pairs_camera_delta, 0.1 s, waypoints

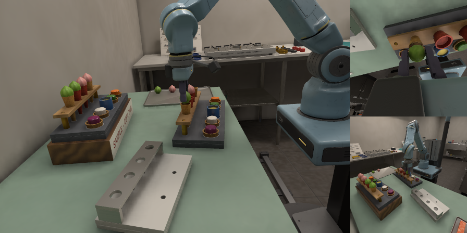R 24 -56 682, 8 93 37, 19 -37 91, 31. Base. Camera 1186, -8 -93 -37

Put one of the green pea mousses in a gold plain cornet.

position x=+1 y=+10 z=+5 grip=-2 | base forward=+0 left=+1 turn_left=+0.0
